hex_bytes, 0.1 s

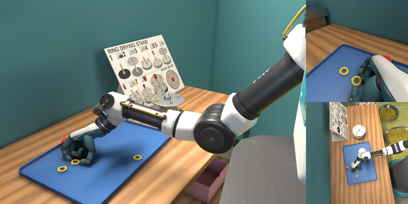R -240 501 689, -20 83 -52, -94 0 35, 18, tips 17 24 107, 17 70 107, 7 43 74, -10 40 66, -21 39 60. Base. Camera 502, 0 39 92, 100 0 0

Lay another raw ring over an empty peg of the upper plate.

800800800800800800E46800800800800800800800800800800800800800800800800800800
